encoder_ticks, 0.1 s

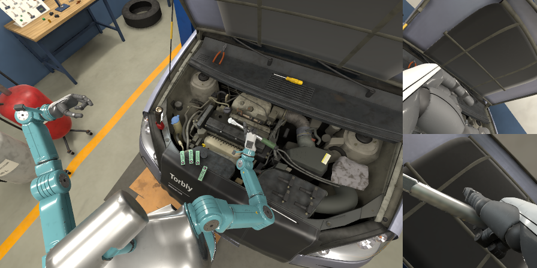R joints -25 43 18 92 -97 -54 130, 374 -668 1084, 63 -76 -12, 19 0 98, 0, tips 65 96 79, 22 41 59, 5 43 52. L joints 97 1 -2 23 97 -99 27, 533 38 1459, -73 -68 -1, -68 73 0, 25, tips 15 -19 124, 15 -74 125, 6 -43 74. Torso joints 397. Base. Camera -33 -241 2006, 46 -13 -88, -38 -92 -7
1767,2534,2253,3096,946,1435,3530,0,65,96,79,22,41,59,5,43,52,3156,2062,2021,2313,3154,918,2355,25,15,-19,124,15,-74,125,6,-43,74,397,0,0,2048

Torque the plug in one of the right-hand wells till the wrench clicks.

1768,2536,2254,3093,953,1441,3530,0,64,95,80,22,44,56,5,47,52,3153,2063,2021,2320,3154,918,2358,25,15,-19,124,15,-74,125,6,-44,73,398,0,0,2048
